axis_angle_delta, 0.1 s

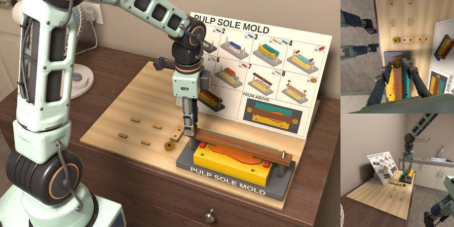R 414 -135 138, 0 0 -100, 98 19 0, 41. Base. Camera -317 -475 896, 65 36 -67, 42 -90 -8

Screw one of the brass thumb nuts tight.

position: 0.0 0.0 0.0; rotation: 0.00 0.00 1.00 25.5
base: 0.0 0.0 0.0
